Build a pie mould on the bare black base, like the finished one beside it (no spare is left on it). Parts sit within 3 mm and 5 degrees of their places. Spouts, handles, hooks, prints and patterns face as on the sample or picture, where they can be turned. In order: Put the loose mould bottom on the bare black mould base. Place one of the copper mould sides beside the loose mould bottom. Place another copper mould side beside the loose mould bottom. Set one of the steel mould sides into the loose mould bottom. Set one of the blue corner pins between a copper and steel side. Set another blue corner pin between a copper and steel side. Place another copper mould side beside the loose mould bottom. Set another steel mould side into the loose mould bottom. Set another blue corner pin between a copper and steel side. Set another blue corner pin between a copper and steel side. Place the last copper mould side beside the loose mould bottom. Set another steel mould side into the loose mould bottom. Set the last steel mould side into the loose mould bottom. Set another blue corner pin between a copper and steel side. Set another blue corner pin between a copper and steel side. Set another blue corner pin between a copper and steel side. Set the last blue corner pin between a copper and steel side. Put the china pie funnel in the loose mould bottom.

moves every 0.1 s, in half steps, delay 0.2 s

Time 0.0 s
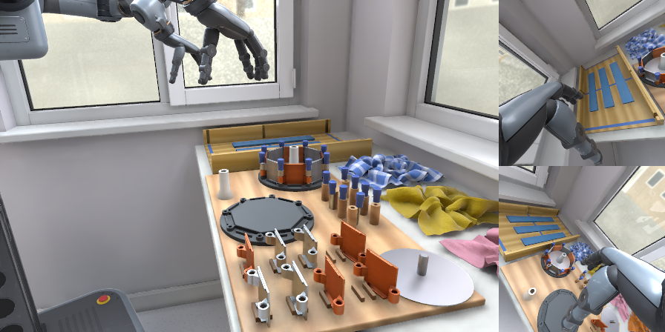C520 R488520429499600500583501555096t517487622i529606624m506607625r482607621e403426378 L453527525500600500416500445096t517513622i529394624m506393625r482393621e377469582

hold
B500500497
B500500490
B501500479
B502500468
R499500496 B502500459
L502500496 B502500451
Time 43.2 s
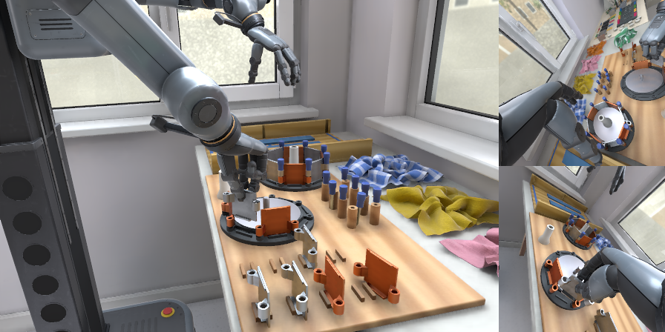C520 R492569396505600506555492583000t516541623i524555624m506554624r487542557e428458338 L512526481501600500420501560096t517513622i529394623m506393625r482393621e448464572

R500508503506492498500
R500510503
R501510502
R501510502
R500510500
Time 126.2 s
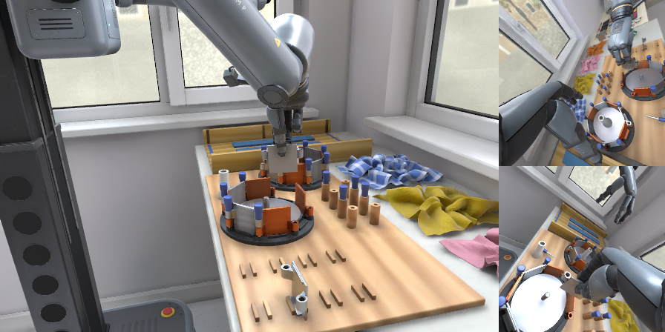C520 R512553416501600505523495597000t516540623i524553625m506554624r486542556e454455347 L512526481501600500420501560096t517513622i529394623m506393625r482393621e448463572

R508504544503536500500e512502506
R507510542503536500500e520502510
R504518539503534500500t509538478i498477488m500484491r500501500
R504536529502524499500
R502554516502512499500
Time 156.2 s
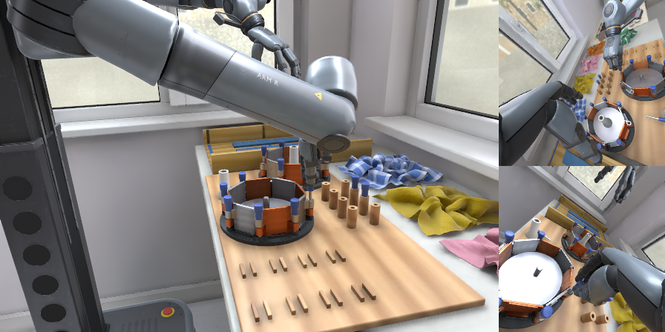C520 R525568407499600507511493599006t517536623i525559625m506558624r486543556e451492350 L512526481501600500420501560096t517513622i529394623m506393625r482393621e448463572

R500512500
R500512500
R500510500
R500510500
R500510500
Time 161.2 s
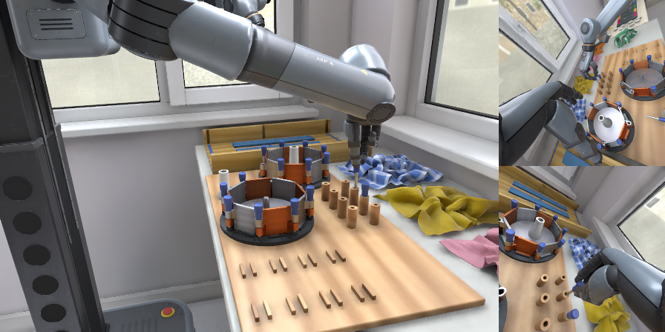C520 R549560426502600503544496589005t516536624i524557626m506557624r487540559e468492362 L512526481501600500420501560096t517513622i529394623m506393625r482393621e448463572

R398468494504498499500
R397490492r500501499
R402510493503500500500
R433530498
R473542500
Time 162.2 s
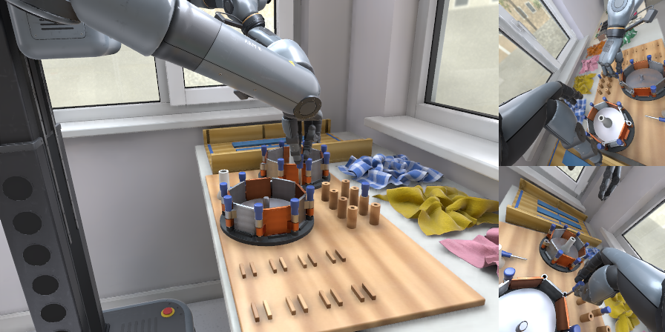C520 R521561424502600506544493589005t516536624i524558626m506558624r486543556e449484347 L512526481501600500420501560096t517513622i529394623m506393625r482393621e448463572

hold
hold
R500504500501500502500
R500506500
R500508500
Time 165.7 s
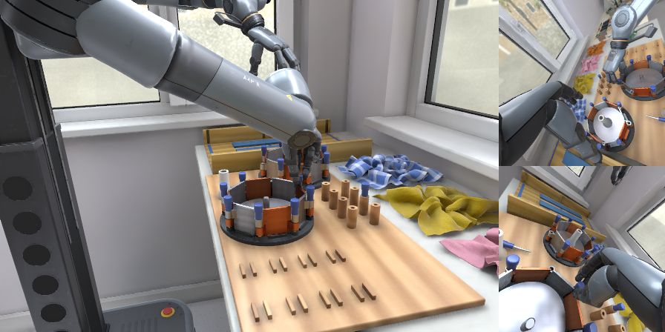C520 R521571424502600506544493589014t516531623i525563625m506562624r486543556e450491349 L512526481501600500420501560096t517513622i529394623m506393625r482393621e448463572

R552458489i500499500m500500501r500499505
R583468480498500501500i500498500r500499505
R598484477r500499504
R601498474497500500500r500499503
R601510474494500499500
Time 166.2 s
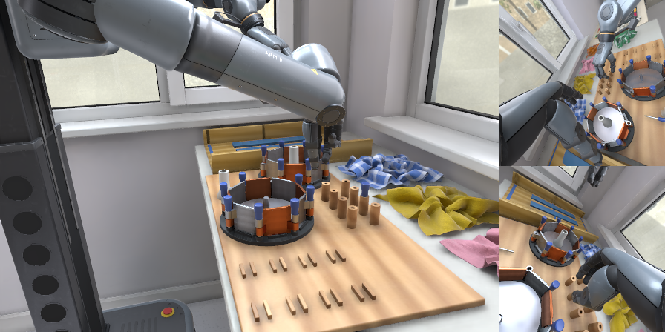C520 R537563420501600506544494590022t517527623i525566625m506566625r487541565e457490353 L512526481501600500420501560096t517513622i529394623m506393625r482393621e448463572

R582524479
R549540488r500500501
R521548494
R506546498
R500534500
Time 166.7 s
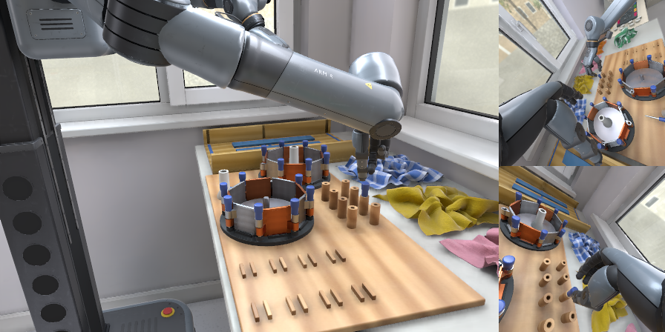C520 R555571416501600504544496590022t517527623i525566625m506566625r487540567e468498366 L512526481501600500420501560096t517513622i529394623m506393625r482393621e448463572

R497516500
hold
hold
Rt500501501i500497500m500497500
Rt500504501i499495500m500494500
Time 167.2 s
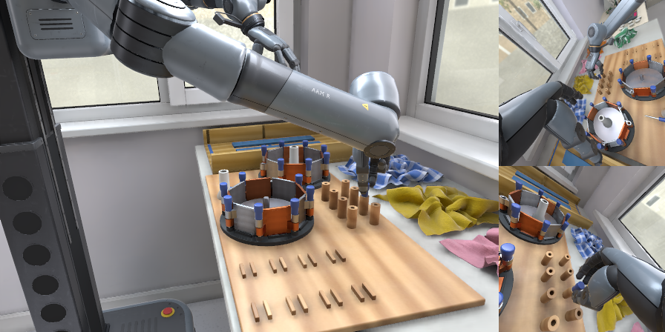C520 R555575415501600503544496590022t517527623i525566625m506566625r487540567e468500368 L512526481501600500420501560096t517513622i529394623m506393625r482393621e448463572

Rt500504500i499495500
Rt500506500i499494500m500494500
Rt500506500i499494500m500494500
Rt500505500i499494500m500494500
Rt500506498i500496499m500497498
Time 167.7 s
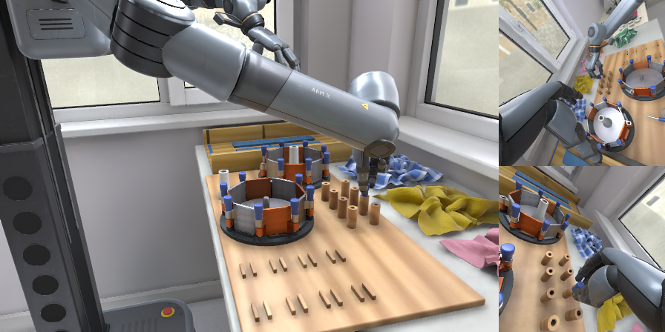C520 R555575415502600503544496590010t517532624i525559625m506558626r487540567e468500368 L512526481501600500420501560096t517513622i529394623m506393625r482393621e448463572

Rt502521492i499490496m500491495r500500498
Rt504534483i499484492m500485490r500500497
Rt506538480i498481491m500482490
R500498500t506537481i498480491m500481489r500500497
R500488500r500500497
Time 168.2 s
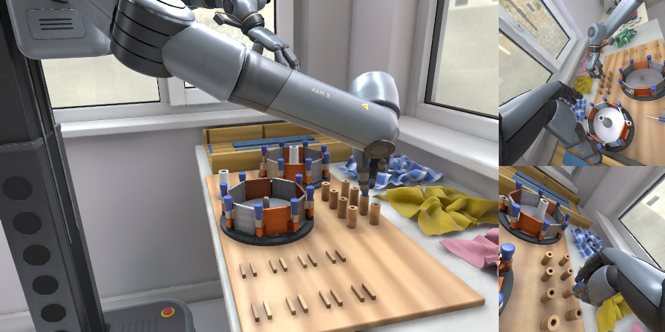C520 R555575415501600503544496590005t517536623i524558625m506557624r487540564e468500368 L512526481501600500420501560096t517513622i529394623m506393625r482393621e448463572

R500474500
R500454500r500500497
R497436502
R479428508500494500500
R453430518501488502500r500501497
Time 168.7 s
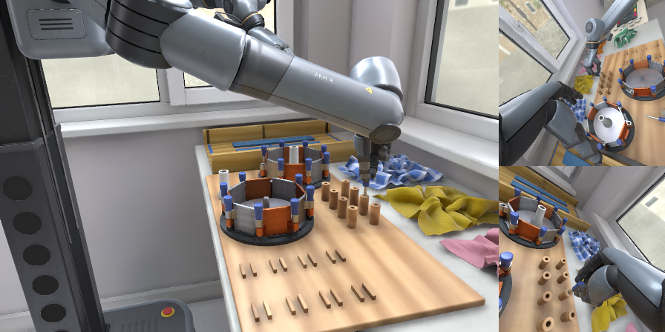C520 R555566416502600503544496590005t517536623i524557625m506557624r487540560e468495364 L512526481501600500420501560096t517513622i529394623m506393625r482393621e448463572

R431444524503484500500
R417458530503482500500
R410468533503482500500
R409470536503480500500r500501499e463478468
R409472536503480500500e468480474
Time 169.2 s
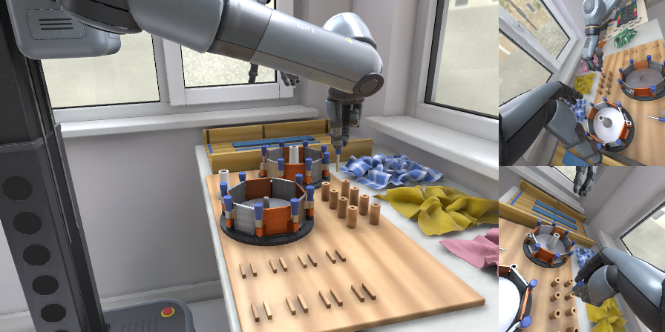C520 R534551423502600505529495595005t517536623i524557625m506557624r487541557e459485353 L512526481501600500420501560096t517513622i529394623m506393625r482393621e448463572

R408474534503480500500
R408482534503482500500
R411494534503482500500
R438532524501486502500
R473568510
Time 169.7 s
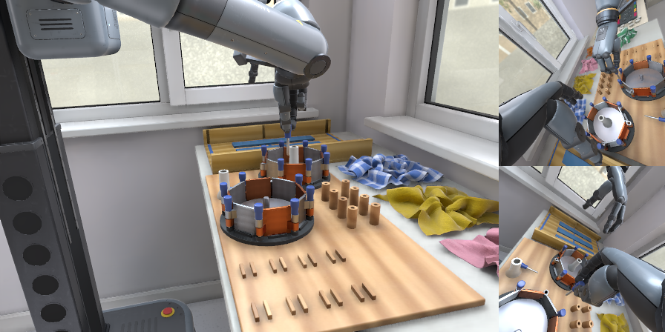C520 R511546432501600507514493599005t517536623i524557625m506557624r486542557e451479346 L512526481501600500420501560096t517513622i529394623m506393625r482393621e448463572

R492574503
R500558500
R500530500
hold
hold
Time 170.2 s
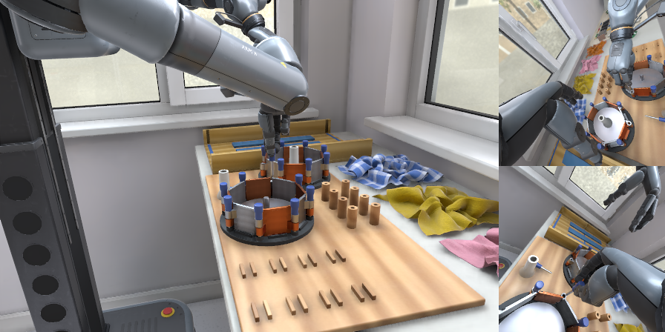C520 R508561434500600507511493599005t517536623i524557625m506557624r486542556e450487348 L512526481501600500420501560096t517513622i529394623m506393625r482393621e448463572

R500500500
hold
R502502499
R499504498502500499500
R497508500
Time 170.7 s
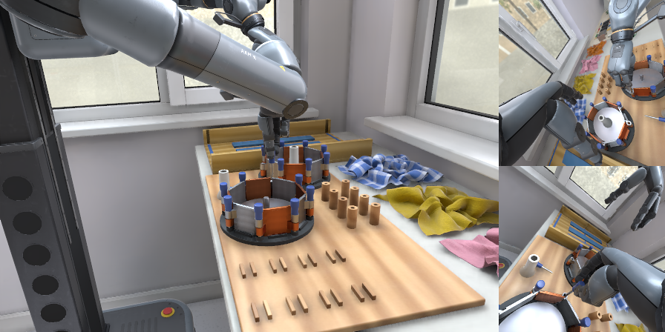C520 R508561434500600507511493599005t517536623i524557625m506557624r486542556e450487348 L512526481501600500420501560096t517513622i529394623m506393625r482393621e448463572

R498510501
R500512500i498479490
R500510500
R500510500
R500512500
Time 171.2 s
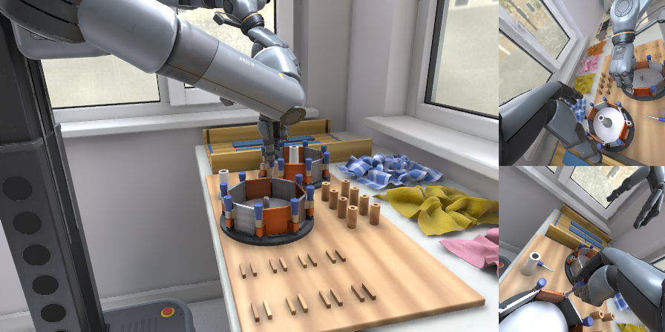C520 R507564434501600508511492599005t517536623i524557625m506557624r486542556e450489348 L512526481501600500420501560096t517513622i529394623m506393625r482393621e448463572

R499512498
R499510498
R500510500
R500510500
R500510500
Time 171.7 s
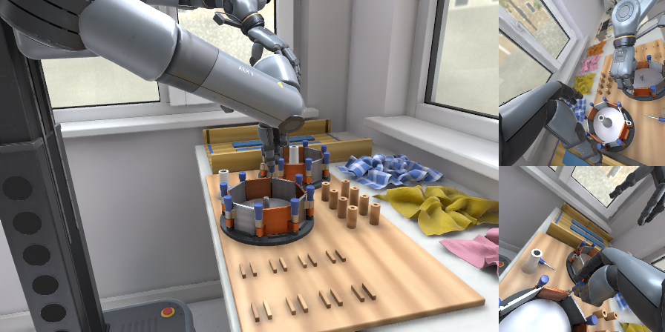C520 R507567433501600508511492599005t517536623i524557625m506557624r486542556e449491349 L512526481501600500420501560096t517513622i529394623m506393625r482393621e448463572

R498512501
R498512501
R500512500
R500510500
R500510500
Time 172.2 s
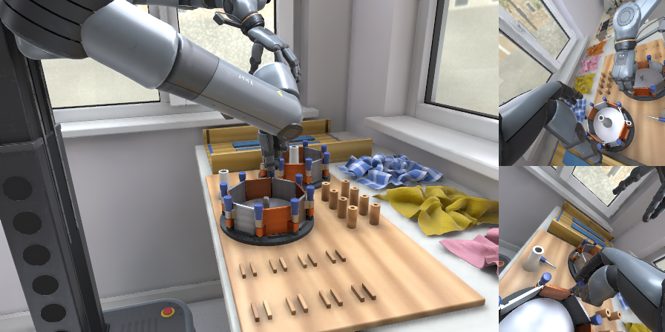C520 R507570433501600508511492599005t517536623i524557625m506557624r486542556e449492350 L512526481501600500420501560096t517513622i529394623m506393625r482393621e448463572

R500510500
R500510500
hold
hold
hold
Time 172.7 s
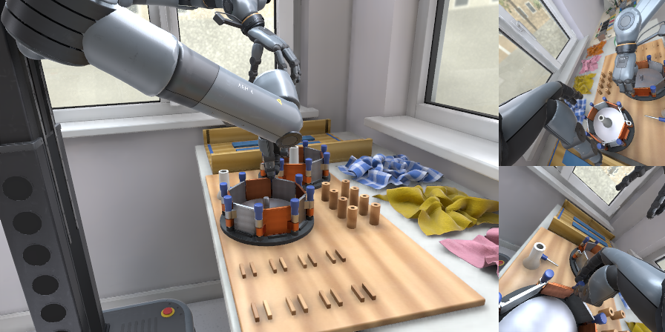C520 R507573434501600508511492599005t517536623i524557625m506557624r486542556e449494351 L512526481501600500420501560096t517513622i529394623m506393625r482393621e448463572

R500502500t504526489i499485494m500486493
R500504500t501508498i500495499m500496499
Rt500499500i500501500m500501500
R499502498t500499500i500501500m500501500
R500500497t500498499i500502499m500502499
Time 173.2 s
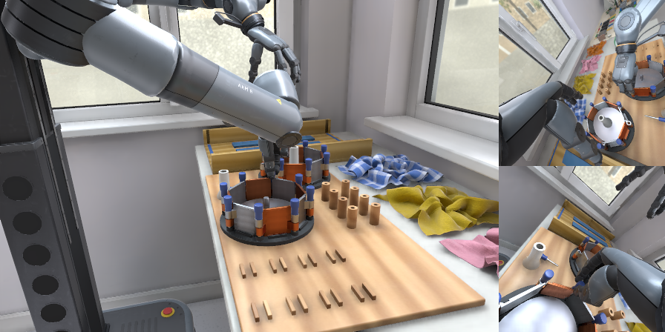C520 R507572434501600508511492599007t517534623i525559625m506558625r486542556e449494351 L511526481501600500420501560096t517513622i529394623m506393625r482393621e448463572

R502494499t500498500i500502500m500502500
R500478500t500494500i501506500m500506500r500499502
R495464504t500489500i501512500m500512500r500499505
R471460512m500511500r500498506
R443460520498500501500r500498506
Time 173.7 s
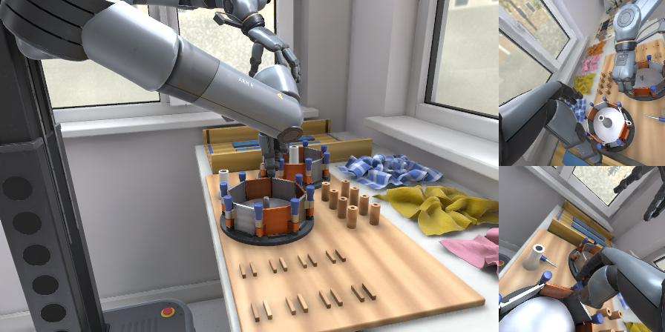C520 R507567434501600508511492599025t517526623i525568625m506568625r487541560e449491349 L512526481501600500420501560096t517513622i529394623m506393625r482393621e448463572

R423476528496500501500r500499505
R412492533496500501500r500500504
R412506533496500501500t500499501
R422516529496500501500
R447524520497498502500
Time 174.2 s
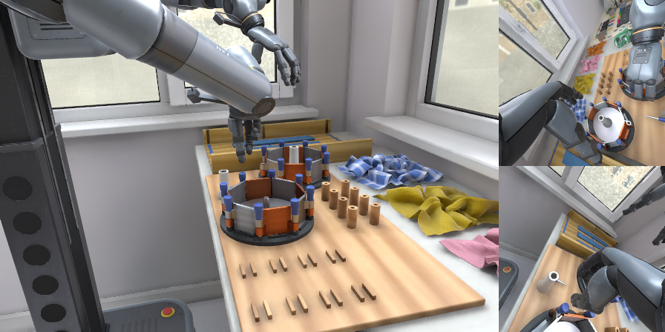C520 R487564441501600504511495599035t516521623i526572625m506572625r487540566e447482345 L512526481501600500420501560096t517513622i529394623m506393625r482393621e448463572

R474526509
R491518504
R497508500500500500500
R500500500
hold
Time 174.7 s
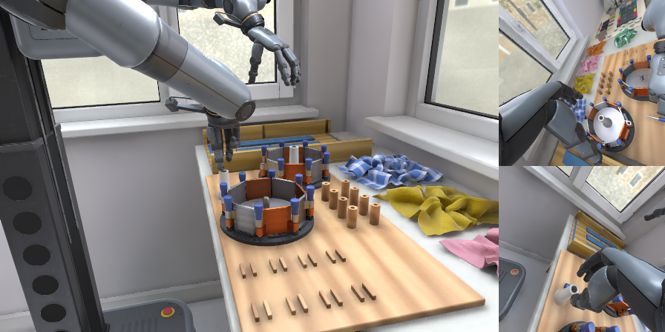C520 R479569444500600503511497599035t516521624i526572625m506572625r487540566e447485346 L512526481501600500420501560096t517513622i529394623m506393625r482393621e448463572

hold
R502510499
R500522497
R499528498
R500530500
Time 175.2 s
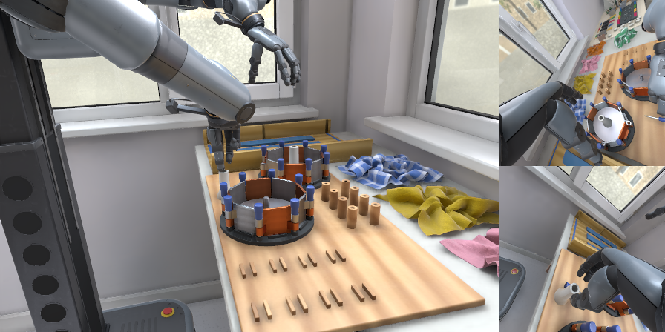C520 R479571443500600503511497599035t516521624i526572625m506572625r487540566e447486346 L512526481501600500420501560096t517513622i529394623m506393625r482393621e448463572

R500528500
R499524498
R499512498
R500504500
hold
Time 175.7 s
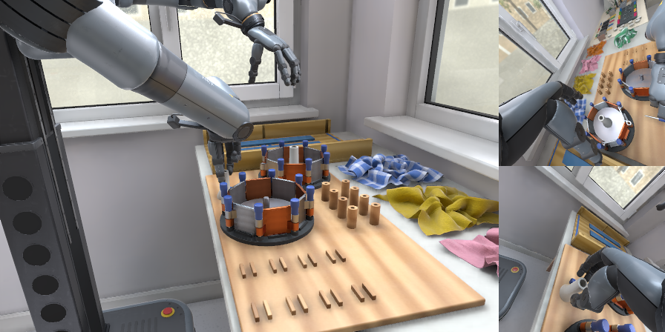C520 R479577443500600503511497599035t516521624i526572625m506572625r487540566e446490348 L512526481501600500420501560096t517513622i529394623m506393625r482393621e448463572

hold
Rt500504500i500497500m500497500
Rt500506500i500495500m500494500
Rt500506500
Rt500506500i500495500m500494500
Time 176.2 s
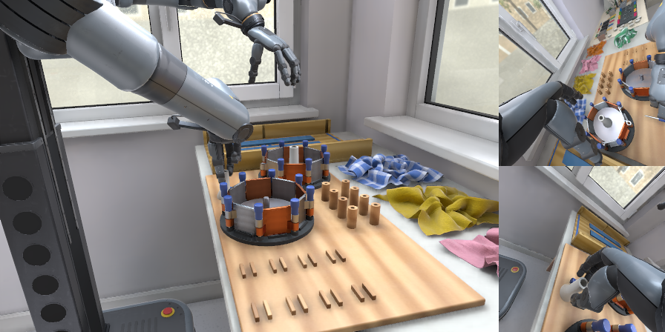C520 R479577443500600503511497599027t516525624i526569625m506568625r487540566e446490348 L512526481501600500420501560096t517513622i529394623m506393625r482393621e448463572

Rt500505500i500495500m500494500
Rt500505500i499495500m500494500
Rt500501500i499494500m500494500
Rt501505498i500498499m500498498
Rt501512496i500496498m500496497r500500498
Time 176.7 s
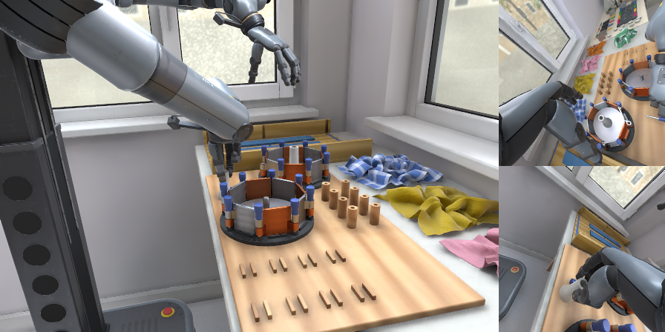C520 R479577443500600503511497599018t516528624i525564625m506562626r487540566e446490348 L512526481501600500420501560096t517513622i529394623m506393625r482393621e448463572

Rt502518495i500495498m500495497r500500497
R500498500i499493498m500493497
R500486500r500500497
R498470501i499492498r500500497
R498450501
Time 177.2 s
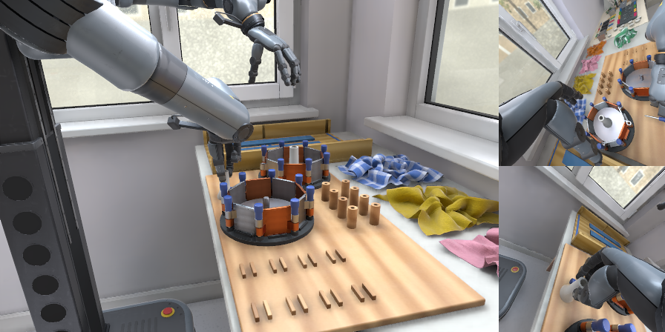C520 R480575443500600503511497599016t517531623i525565625m506563624r487540563e447490347 L512526481501600500420501560096t517513622i529394623m506393625r482393621e448463572

R500432500r500500497
R500414500
R505408494
R525428466r500501498
R544456439
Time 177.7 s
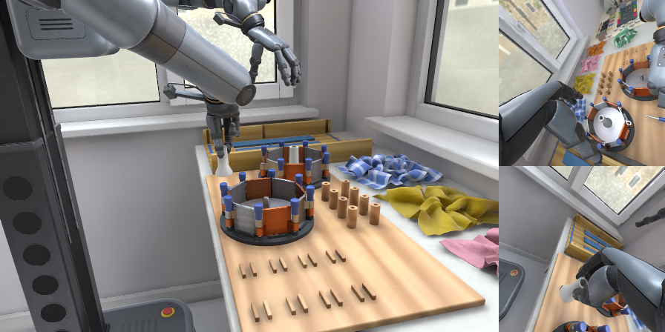C520 R480557443500600503511497599015t517531623i525564625m506562624r487540559e447476344 L512526481501600500420501560096t517513622i529394623m506393625r482393621e448463572

R557480422
R563496418t500514495r500501499
R563504418
R560510420
R551526432
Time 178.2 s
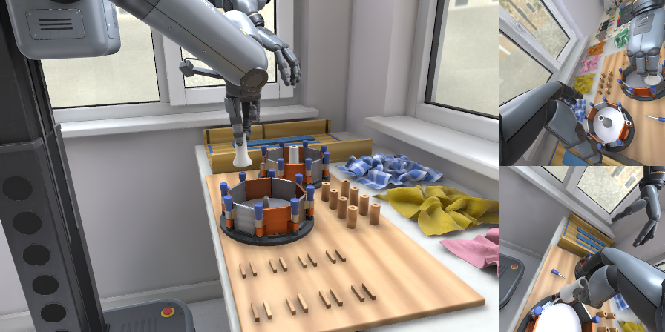C520 R495551423500600503511497599015t516532623i525564625m506562624r487542557e441466341 L512526481501600500420501560096t517513622i529394623m506393625r482393621e448463572

R539542446
R520548470
R507544490
R500526500
hold
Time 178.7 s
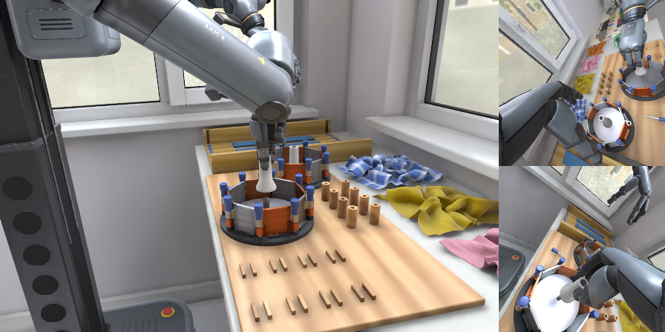C520 R503561411499600504511497599015t516531623i525564625m506562624r487542557e441474342 L512526481501600500420501560096t517513622i529394623m506393625r482393621e448463572

R498500501
hold
R500500500
R500504500504500502500
R501508502506500505500
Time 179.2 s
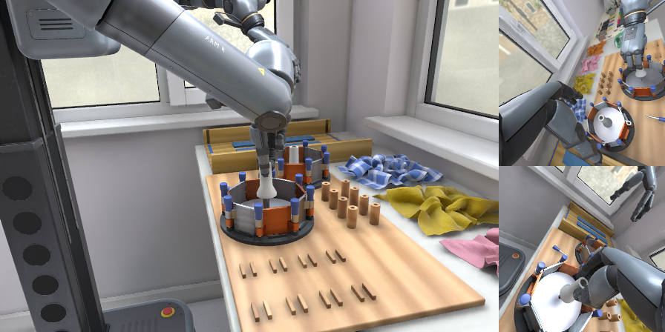C520 R503562411500600503511497599015t516531623i525564625m506562624r487542557e441475342 L512526481501600500420501560096t517513622i529394623m506393625r482393621e448463572

R500510500t502514496r500501499
R500510500
R500512500
R500510500
R500510500
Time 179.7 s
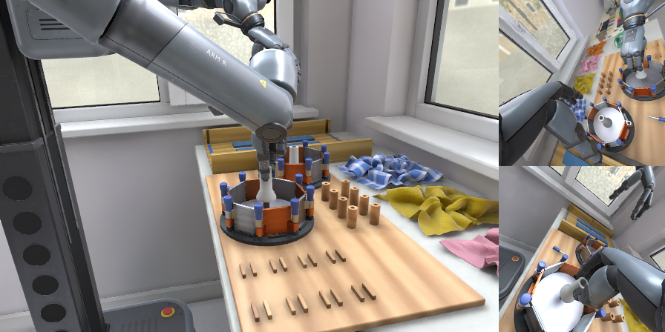C520 R503565411497600506511494599015t516531623i525564625m506562624r486543556e441478342 L512526481501600500420501560096t517513622i529394623m506393625r482393621e448463572

R500510500
R500510500
R500510500
R500510500e497516502
R500510500
